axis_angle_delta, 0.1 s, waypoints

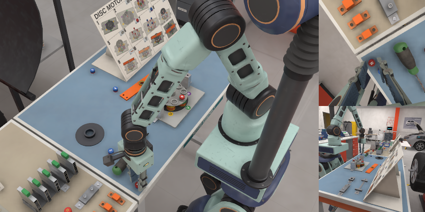R 228 286 35, 0 0 -100, 96 -28 0, 30. Base. Camera -149 731 1039, 37 -55 -75, -82 -57 1

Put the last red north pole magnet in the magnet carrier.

position: 0.0 0.0 -0.6; rotation: 0.91 -0.31 0.28 0.1
base: 0.0 0.0 0.0
